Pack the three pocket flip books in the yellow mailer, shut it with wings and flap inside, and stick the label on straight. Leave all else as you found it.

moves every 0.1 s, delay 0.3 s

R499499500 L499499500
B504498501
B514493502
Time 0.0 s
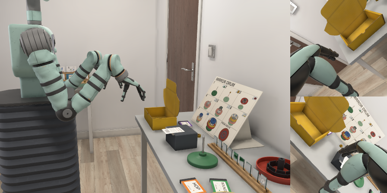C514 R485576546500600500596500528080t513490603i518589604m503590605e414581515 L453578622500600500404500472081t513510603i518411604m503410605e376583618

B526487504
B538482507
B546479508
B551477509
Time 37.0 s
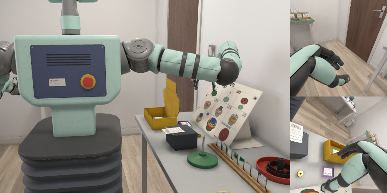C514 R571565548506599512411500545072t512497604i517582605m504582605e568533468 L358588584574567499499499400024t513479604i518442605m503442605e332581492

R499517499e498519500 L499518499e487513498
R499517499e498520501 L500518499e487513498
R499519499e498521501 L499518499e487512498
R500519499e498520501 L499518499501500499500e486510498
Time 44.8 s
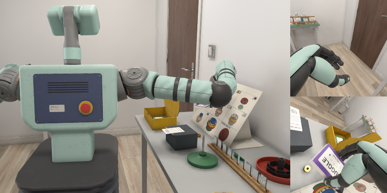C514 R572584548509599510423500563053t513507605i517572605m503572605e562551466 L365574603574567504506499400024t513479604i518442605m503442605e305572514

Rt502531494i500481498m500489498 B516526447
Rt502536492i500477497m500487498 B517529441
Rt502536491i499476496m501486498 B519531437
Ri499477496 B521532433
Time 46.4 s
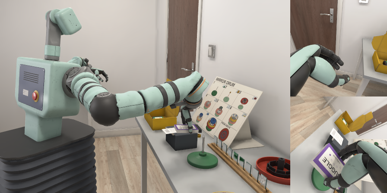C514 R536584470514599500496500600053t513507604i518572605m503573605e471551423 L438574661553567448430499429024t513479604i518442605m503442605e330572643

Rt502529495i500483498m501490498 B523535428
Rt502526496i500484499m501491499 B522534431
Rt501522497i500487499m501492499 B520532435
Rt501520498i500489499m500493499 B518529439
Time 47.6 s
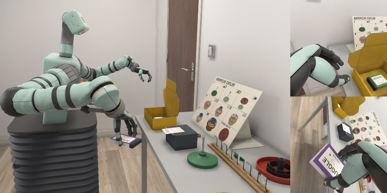C514 R481584445511599492552501586052t513507604i517572605m503573605e397551444 L505574658515567427402499480024t513479604i518442605m503442605e409572705

B501503493
Rt502527496i500484499m501490499
Rt501525496i500485499m501491499
Rt501523497i500486499
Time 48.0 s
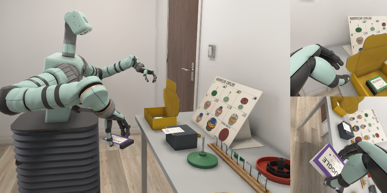C514 R476584445511599492556501583052t513507605i517572605m503572605e392551447 L510574656512567427401499484024t513479604i518442605m503442605e416572708

Rt501522497i500486499m500492499
Ri500487499
hold
hold
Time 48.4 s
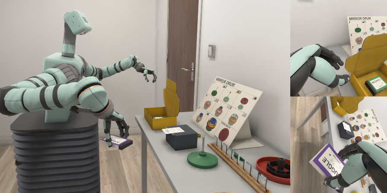C514 R476584444511599492556500583052t513507605i517572605m504573605e392551447 L510574656512567427401500484024t513479604i518442605m503442605e417572707

hold
Rt501523497i499486499m500491499e504511500
Re508529502 Le500501500
Re512540504
Rt502527495i500483498m500490498e517539505
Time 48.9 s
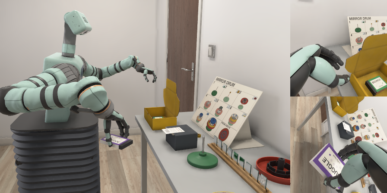C514 R476584444511599492556500583052t513507605i518572605m504573605e392551447 L510574656512567427401500484024t513479604i518442605m503442605e416572707

Rt502530494i500481498m500489498e519535506
Rt502531493e520534508
Re523531509
Rt502528494i500482498e523526509
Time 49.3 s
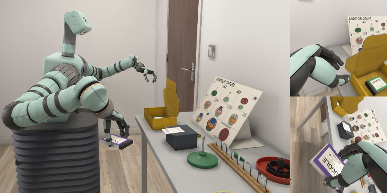C514 R476584444511599492555500583052t513507605i517572605m503572605e397566448 L510574656512567427401500484024t513479604i518442605m503442605e416572707

Rt501525496i500484499m501490499e516515506
Rt501521497i500486499m501491499
Rt501518498i500489499m501493499
Rt501515499i499491500m500494499
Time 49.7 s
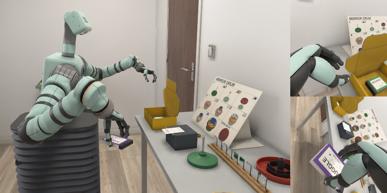C514 R476584444511599492556500583052t513508604i517572605m503573605e406580452 L510574656512567427401500484024t513479604i518442605m503442605e416572707

Rt500514499
R503498505500501500500t501516499
R513500518500505500500t501523497i500486499m500492499e504503501
R522502531500508500500t502534492i500479497m500488498e509507503
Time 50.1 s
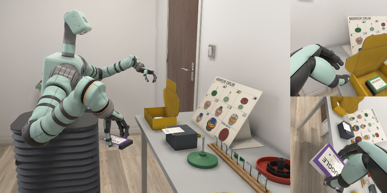C514 R476584444511599492555500583053t513507605i517572605m504573605e408581453 L510574656512567427401500484024t513479604i518442605m503442605e416572707

R527502539500509499500t503539490i500476496m500486498e517512506
R530502543500510499500t503538490m500486497e523514508
R531502544500511499500t503535491i499477496e526512508
R531502543500510499500t502531493i499480497m500488498e527509508
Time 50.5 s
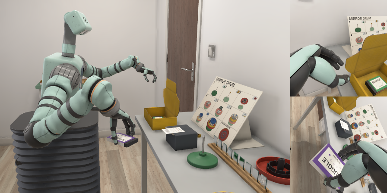C514 R482585451510599491561501579052t513507605i517572605m504572605e410583453 L510574656512567427401500484024t513479604i518442605m503442605e416572707

R530502544501510499500t501525496i500484499m501491499e528507508
R528502545501510499500t501519497i500488499m501493499e529506509
R526502546500510498500t500514499i500492500m501494500e530504509
R525502547500510498500t500511499i500493500m500495499e531502510
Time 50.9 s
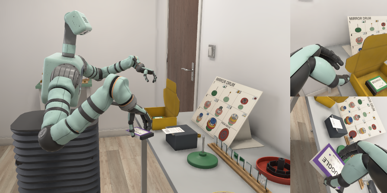C514 R498587473508599489574502567052t513508605i517572605m503572605e424588457 L510574656512567427401500484024t513479604i518442605m503442605e416572707

R523502548501509499500e533500511
R520502549501508499500t501518498i500490499m500494499e534499513
R517502550501508499500t501527496i500484499m500490499e534499516
R515502551501508499500t502537491i499477497m500487498e535499519
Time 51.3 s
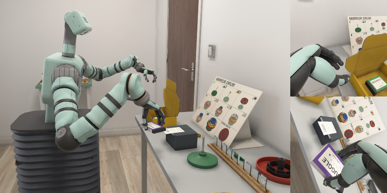C514 R510589493507599487584501555053t513507604i517572605m504573605e438588460 L510574656512567427401500484024t513479604i518442605m503442605e416572708

R512502552501507499500e536500523
R509502553500506499500t503535492i499478497e536501527
R507502553500506499500t503533493i500479497e535501530
R505502553501505499500t502529494i500481498m500489498e532502534
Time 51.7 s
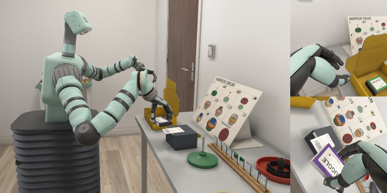C514 R518591515505599487590501544052t513508604i517572606m504572605e454586468 L510574656512567427401500484024t513479604i518442605m503442605e416572707

R502503553501504499500t501524496i500485499m500491499e530502537
R500502553501504499500t501519497i500488499m500492499e528502540
R498502553501504499500t501516498i500490499m501494499e525502543
R497502553501504500500t501515498i500491499e521500545
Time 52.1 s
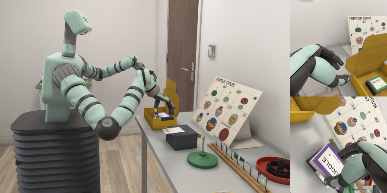C514 R521592536504599486593501537052t513508605i517572605m503572605e465586478 L510574656512567427401499484024t513479604i518442605m503442605e416572707

R498502553501504500500t501516499e518499547
R498502552501504499500t501519498i500489500m500493499e515499548
R497502552500504499500t501521498i499487500m500492499e511498548
R497502552500504500500t502527496i499484499m500490499e508496549
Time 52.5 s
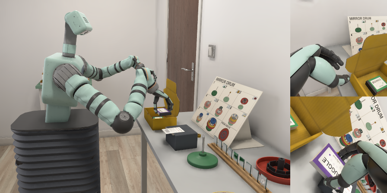C514 R522594563503599486596501530053t513507604i518572605m504573605e479586502 L510574656512567427401500484024t513479604i518442605m503442605e416572708

R497502552501504500500t502531494i499481498m500489498
R497502550501503499500t502534492i500478497m500487498
R497502545501503499500
R498501536501503500500t502532493i500479497e502486530
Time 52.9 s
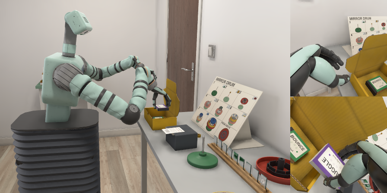C514 R521596586502599485597501523052t513507605i517572606m504573605e483584524 L510574656512567427401499484024t513479604i518442605m503442605e416572708

R498500518t502530494i499480497m500488498e503489513
R499499503t502527495i499483498m500489498
Rt501523497i500486499m500491499
Rt501518498i500489499m500493499
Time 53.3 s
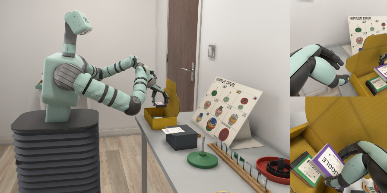C514 R521597604502599485598501519052t513508605i518572606m504573605e483580537 L510574656512567427401500484024t513479604i518442605m503442605e416572708

Rt500515498i500491499m500494499
hold
R499498498t501520498i500489500m500493499
Rt501526496i500484499m500490499
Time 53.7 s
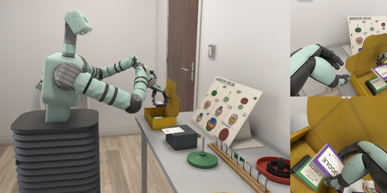C514 R521598605502599486598501519052t513507605i517572605m504572605e484579538 L510574656512567427401500484024t513479604i518442605m503442605e416572708

Rt502529494i500482498m500489498
Rt502532493i500480497m500488498
hold
Rt502529494i499481498
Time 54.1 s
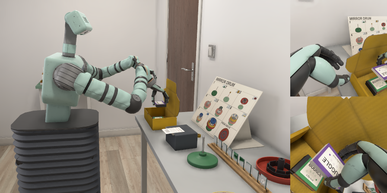C514 R521598605502599486598501519052t513507604i517572605m503573605e484580537 L510574656512567427401500484024t513479604i518442605m503442605e416572708

R499509499t501526495i499484498m500490498
R499524499t501522497i499486499m501491499
R499531498500499499500t500518498i500489499m501493499
R499531498t500515499i500491500
R499527499t500514499m500494499
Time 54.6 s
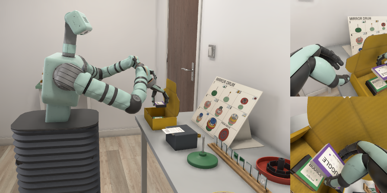C514 R521600605502599486598501519052t513508604i517572605m503572605e483580537 L510574656512567427401500484024t513479604i518442605m503442605e416572708

R499523499t500514499i500492500m500495499
R499514499t500506500i500497500m500498500
Rt500501500i500501500m500501500
R499499498t500499500m500501500
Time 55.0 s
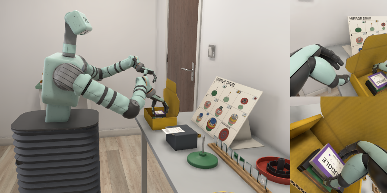C514 R521615605503599485598500519053t513506605i517572605m504572605e481586534 L510574656512567427401500484024t513479604i518442605m503442605e416572708

Rt500499500i500502500m500502500
Rt500498500i500502500m500502500
Rt500496500i500504500m500504500
Rt500491500i500509500m500509500
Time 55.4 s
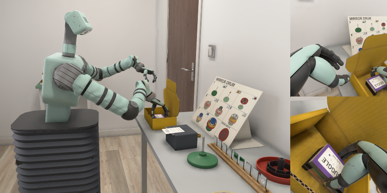C514 R521618605503599486598500519056t513505604i517574605m504574605e480587534 L510574656512567427401500484024t513479604i518442605m503442605e416572708

Rt500492500i500506500m500507500
R499499499t500496500m500504500
hold
hold
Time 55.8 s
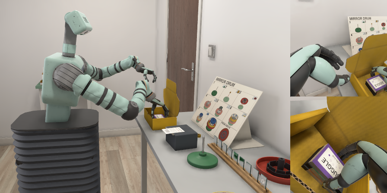C514 R521618605503599486598500519069t513499605i517581606m504580605e480587534 L510574656512567427401500484024t513479604i518442605m503442605e416572708

R498480499e505492502 L502499498500499500500
R497461498501500500500 L505500497499498500500
R498452494503500501500 L506500497499497499500
R499450489505500502500t500502500i500498500m500497500 L506500497499497499500
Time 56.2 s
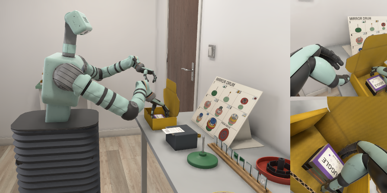C514 R521617605503599486598500519072t513497605i517582605m504582605e480587534 L510574656512567427401500484024t513479604i518442605m503442605e416572708

R501459479510500502500t500508500i500492500m500492500 L507500496498497499500
R504471469515500503500t500511500i500489500m500488500 L509501496498496499500
R506480464518500504500t500511500i500489500m500488500 L509501496499496499500
R506484464518500504500t500511500i500489500m500488500 L509501496499496499500
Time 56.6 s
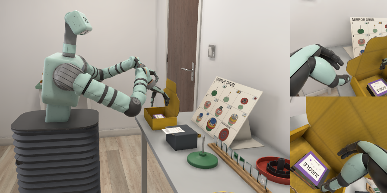C514 R521597602501600493598500520070t513498605i517580605m504581605e483582533 L513575655515565426402500480024t513479604i518442605m503442605e418573707

R506485465518500504500t500510500i500489500m500488500 L509501497498496499500
R506486465518500504500t500510500i500489500m500490500 L509501497498496499500
R505487466518500504500t500509500i500494500m500495500 L508501497498496500500
R505487466518500504500t500503500i500496500m500497500 L508500497498496500500
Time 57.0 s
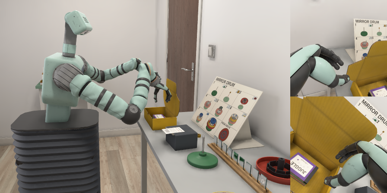C514 R523588587496598520598500520043t513511605i517567606m504566605e482585516 L518576654521563425403500474024t513479604i518442605m503442605e421576705

R506487466518500504500m500499500 L509500497499496499500
R508487467518501504500t500506498i500494499m500496499 L509501497499496499500
R512490472518503504500t500502500i500499500m500499500e485512490 L507501497499496499500
R517492480517505503500e488514501 L506501497499497499500
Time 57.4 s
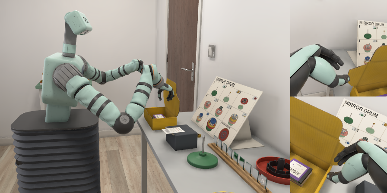C514 R526581571490586549598500520027t513519605i517558606m504559605e474591498 L523577653526560425405500468024t513479604i518442605m503442605e424578702

R524496490516508502500 L506500498499497499500
R530499498515510502500 L506500499498497499500
R530500503513511501500 L505500499
R526501505510510500500 L503500499499498500500
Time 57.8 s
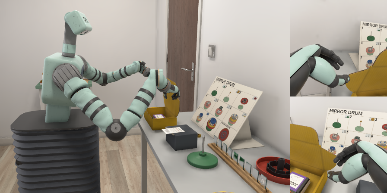C514 R533578563490572569599500514023t513521605i517557605m504557605e469595495 L526578652530559425407500464024t513479604i518442605m503442605e426580701

R515500504506506500500 L501499499
hold
hold
hold
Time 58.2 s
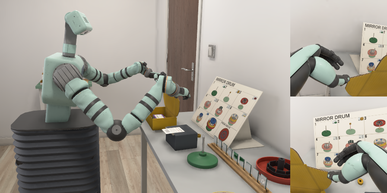C514 R545578564499558581600500501024t513521605i517557606m504557605e469598502 L529579652532557425408500460024t513479604i518442605m503442605e428581699

R499499500
hold
hold
R499499500
hold
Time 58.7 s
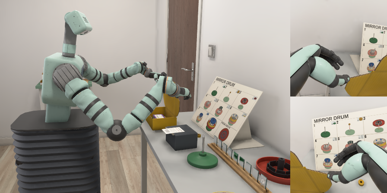C514 R546578565500557582600500499024t513521605i517557606m504557605e469599503 L529578652532557425408500460024t513479604i518442605m503442605e428581699

R499498500
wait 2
R498505508 L501504491
R497511516t500504500i500496500m500497500 L503510482t500498500i500502500m500503500
R496512518t500506500i500494500m500495500 L503512480t500496500i500505500m500505500
R496511517m500495500 L503511482m500505500
